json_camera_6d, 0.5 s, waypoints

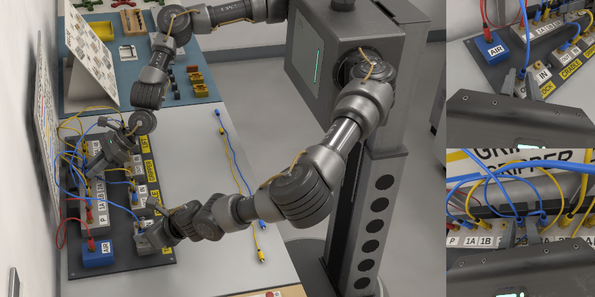R -382 64 1705, -75 66 10, -39 -55 74, 21. L -203 218 1502, -67 25 70, 53 -49 69, 21. Base. Camera 1135, 1 -81 -59
{"right": {"position": [-0.382, 0.064, 1.705], "rotation": [-0.542, -0.516, -0.663, -0.386, -0.547, 0.742], "gripper": 0.021}, "left": {"position": [-0.203, 0.218, 1.502], "rotation": [-0.516, -0.834, -0.195, 0.533, -0.491, 0.689], "gripper": 0.021}, "base": [0.000, 0.000, 0.000]}

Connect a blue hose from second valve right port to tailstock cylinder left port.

{"right": {"position": [-0.333, -0.046, 1.679], "rotation": [-0.561, -0.365, -0.743, -0.479, -0.590, 0.650], "gripper": 0.021}, "left": {"position": [-0.171, 0.145, 1.450], "rotation": [-0.556, -0.828, -0.079, 0.571, -0.449, 0.688], "gripper": 0.021}, "base": [0.000, 0.000, 0.000]}
